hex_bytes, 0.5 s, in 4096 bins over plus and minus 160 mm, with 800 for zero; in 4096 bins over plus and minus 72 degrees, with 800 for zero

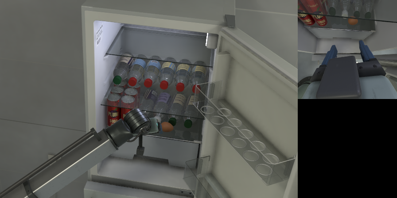R 49 935 1233, 23 70 68, 96 -27 -5, 72. Camera 2223, 3 54 84, 100 -5 0

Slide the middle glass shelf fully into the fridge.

9969396847E28EE9FD3BE
